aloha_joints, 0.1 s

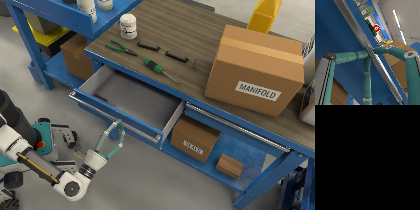R joints 4 5 49 66 102 -93 -47, 500 -309 99, 75 63 20, 48 -73 49, 6, tips 0 -4 198, 17 11 199, -4 1 198. Torso joints 419. Base. Camera 413 -845 904, 26 56 -78, 93 -35 6
[0.077, 0.092, 0.859, 1.155, 1.776, -1.622, -0.823, 0.03, 0.000, -0.004, 0.198, 0.017, 0.011, 0.199, -0.004, 0.001, 0.198, 0.419, 0.000, 0.000, 0.000]

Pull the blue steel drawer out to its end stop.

[0.010, 0.156, 0.921, 1.134, 1.845, -1.714, -0.813, 0.34, 0.000, 0.030, 0.180, -0.028, -0.016, 0.174, 0.039, -0.023, 0.169, 0.419, 0.000, 0.000, 0.000]
